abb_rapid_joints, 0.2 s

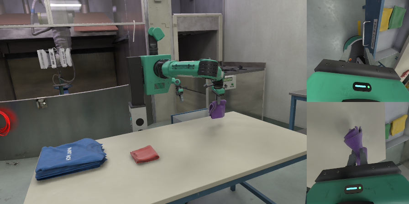R joints 98 74 -113 128 -95 64 57, 449 -303 984, 10 21 -97, 3 98 21, 12. L joints 30 81 -61 114 93 -51 18, 417 379 852, 5 -42 -91, -9 -91 41, 42. Torso joints 701. Base. Camera -331 -1657 1383, 20 95 -23, 97 -22 -7
T_ROB_R: MoveAbsJ [98.3,73.6,-112.5,128.1,-95.2,63.8,56.5], vmax, fine, tool0;
T_ROB_R: g_MoveTo 12.1;
T_ROB_L: MoveAbsJ [30.2,81.3,-61.0,114.1,92.8,-51.0,18.1], vmax, fine, tool0;
T_ROB_L: g_MoveTo 42.2;
Set_torso [701.3];
Set_base [0.0,0.0,0.0];

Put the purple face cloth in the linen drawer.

T_ROB_R: MoveAbsJ [97.7,70.6,-111.9,128.3,-94.0,63.8,51.9], vmax, fine, tool0;
T_ROB_R: g_MoveTo 8.1;
T_ROB_L: MoveAbsJ [30.2,81.3,-61.0,114.0,92.8,-51.0,18.1], vmax, fine, tool0;
